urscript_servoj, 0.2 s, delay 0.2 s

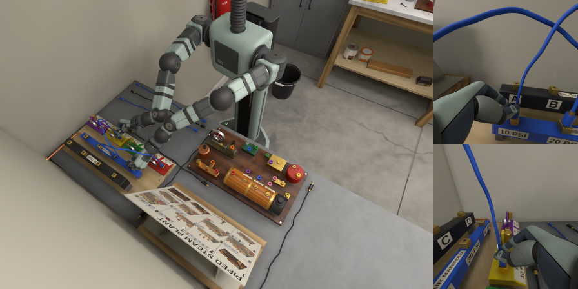R joints 98 -16 18 48 67 1 97, 690 -203 83, 78 -12 -61, -14 -99 2, 0, tips 15 34 105, 14 47 107, 5 37 53, -9 35 47. L joints 99 -1 46 54 22 21 30, 746 -6 113, 50 -62 -60, -79 -61 -3, 0, tips 22 -33 104, 14 -43 105, 5 -37 58, -9 -35 52. Torso joints 736. Base. Camera 788 599 994, -35 -38 -86, -68 73 -5
servoj([1.7107, -0.2718, 0.3089, 0.8463, 1.1710, 0.0115, 1.6890]) # right
rq_move(255) # right
set_thumb([0.015, 0.034, 0.105]) # right
set_index([0.014, 0.047, 0.107]) # right
set_middle([0.005, 0.037, 0.053]) # right
set_ring([-0.009, 0.035, 0.047]) # right
servoj([1.7214, -0.0148, 0.8064, 0.9389, 0.3821, 0.3600, 0.5313]) # left
rq_move(255) # left
set_thumb([0.022, -0.033, 0.104]) # left
set_index([0.014, -0.043, 0.105]) # left
set_middle([0.005, -0.037, 0.058]) # left
set_ring([-0.009, -0.035, 0.052]) # left
set_torso([0.736])
set_base([0.000, 0.000, 0.0000])

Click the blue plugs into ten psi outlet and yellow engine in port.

servoj([1.7411, -0.2618, 0.3318, 0.9091, 1.1756, 0.0246, 1.7120]) # right
rq_move(253) # right
set_thumb([0.015, 0.056, 0.096]) # right
set_index([0.018, 0.023, 0.096]) # right
set_ring([-0.009, 0.036, 0.047]) # right
servoj([1.7425, -0.0197, 0.8149, 0.9304, 0.4085, 0.3202, 0.5264]) # left
set_thumb([0.014, -0.041, 0.101]) # left
set_index([0.016, -0.034, 0.102]) # left
set_middle([0.005, -0.037, 0.057]) # left
set_ring([-0.009, -0.035, 0.051]) # left
set_base([0.000, 0.000, -0.0001])
